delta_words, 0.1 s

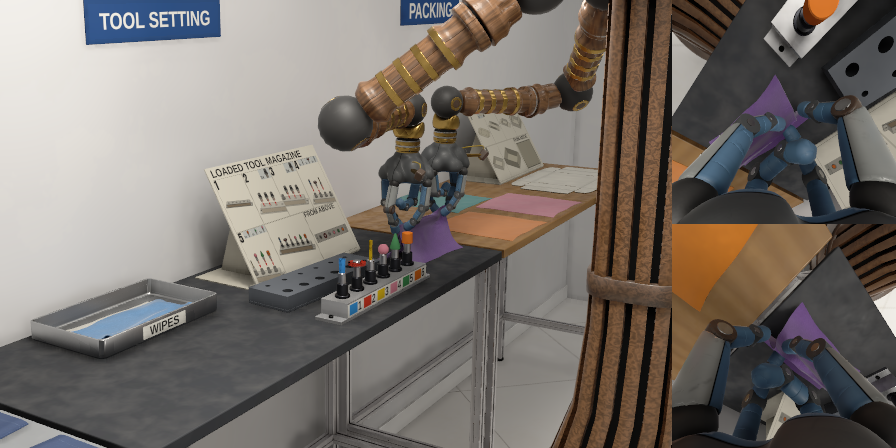R 274 549 2368, -3 100 3, -54 1 -84, 0, tips 0 -39 179, 9 0 178, 0 -26 113, -10 1 178. L 164 546 2197, -3 100 0, -54 -2 -84, 0, tips 0 40 179, 9 -1 177, 0 26 113, -10 0 178. Base. Camera 648, 0 24 97, 100 0 0

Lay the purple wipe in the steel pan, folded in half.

R up 11 tipaway 0i493500496m500500500r508499495 L up 11 tipaway 0i492501496m500500500r509500495
